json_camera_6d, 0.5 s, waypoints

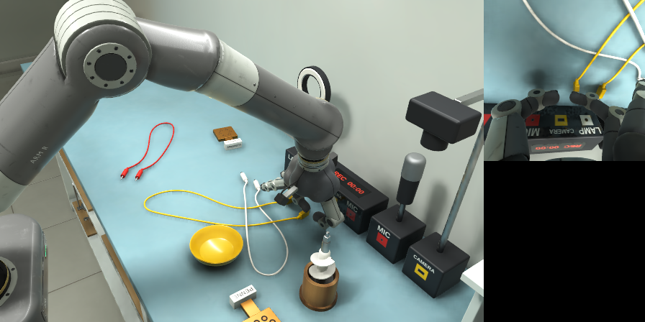R 157 119 982, 10 68 73, -62 -53 58, 17, tips 0 -21 158, 30 125 157, 0 19 161, -30 122 159. Base. Camera 689, 0 -82 -57
{"arm": {"position": [0.157, 0.119, 0.982], "rotation": [-0.778, 0.510, -0.367, -0.621, -0.531, 0.577], "gripper": 0.017, "thumb": [0.000, -0.021, 0.158], "index": [0.030, 0.125, 0.157], "middle": [0.000, 0.019, 0.161], "ring": [-0.030, 0.122, 0.159]}, "base": [0.000, 0.000, 0.000]}

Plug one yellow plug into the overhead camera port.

{"arm": {"position": [0.143, 0.117, 1.006], "rotation": [-0.759, 0.481, -0.439, -0.651, -0.540, 0.534], "gripper": 0.016, "thumb": [0.000, -0.021, 0.159], "index": [0.030, 0.125, 0.157], "middle": [0.000, 0.019, 0.160], "ring": [-0.030, 0.125, 0.156]}, "base": [0.000, 0.000, 0.000]}
